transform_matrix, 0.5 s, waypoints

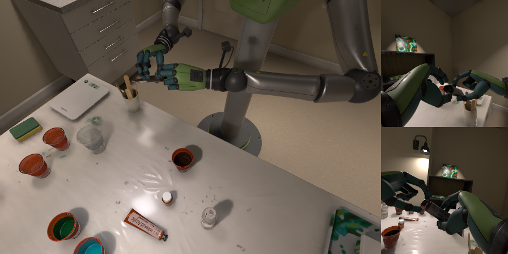R 572 -7 229, 55 62 -56, 75 -7 66, 29, tips 15 23 124, 23 67 125, 6 68 125, -10 43 56, -22 42 51. L 551 52 262, 31 -80 -51, -76 11 -64, 30, tips 15 -24 124, 24 -70 125, 6 -69 125, -10 -40 66, -22 -39 60. Camera 828 503 699, -38 -45 -81, -76 65 0
right matrix: -0.364 0.749 0.554 0.572 0.784 -0.074 0.616 -0.007 0.503 0.658 -0.560 0.229; gripper: 0.029; thumb: 0.015 0.023 0.124; index: 0.023 0.067 0.125; middle: 0.006 0.068 0.125; ring: -0.010 0.043 0.056; little: -0.022 0.042 0.051
left matrix: -0.566 -0.763 0.314 0.551 -0.592 0.111 -0.798 0.052 0.574 -0.637 -0.514 0.262; gripper: 0.030; thumb: 0.015 -0.024 0.124; index: 0.024 -0.070 0.125; middle: 0.006 -0.069 0.125; ring: -0.010 -0.040 0.066; little: -0.022 -0.039 0.060

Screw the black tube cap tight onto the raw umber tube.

right matrix: -0.364 0.749 0.554 0.572 0.784 -0.075 0.616 -0.007 0.503 0.658 -0.560 0.229; gripper: 0.015; thumb: 0.016 0.038 0.121; index: 0.023 0.060 0.123; middle: 0.006 0.062 0.123; ring: -0.010 0.042 0.056; little: -0.021 0.041 0.052
left matrix: -0.570 -0.758 0.317 0.550 -0.589 0.108 -0.801 0.053 0.573 -0.643 -0.508 0.262; gripper: 0.021; thumb: 0.015 -0.029 0.124; index: 0.024 -0.066 0.125; middle: 0.006 -0.065 0.125; ring: -0.010 -0.041 0.066; little: -0.021 -0.039 0.059
